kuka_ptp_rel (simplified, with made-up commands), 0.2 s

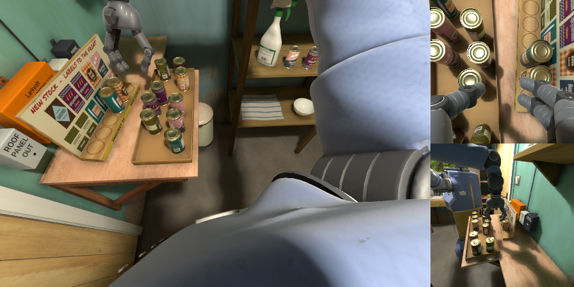R joints 118 22 -110 93 -73 43 102, 742 0 152, -26 20 -94, 50 87 4, 55, tips 0 -40 176, 15 38 178, -15 37 178. Torso joints 549. Base. Camera 120 -33 500, 49 -23 -84, -42 -91 0

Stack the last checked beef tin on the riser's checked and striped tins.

PTP_REL {A1 3.09, A2 -2.65, A3 -5.04, A4 -0.32, A5 -1.11, A6 1.97, A7 -19.34}
GRIP(55.1)
SET_torso({t1 1.4})
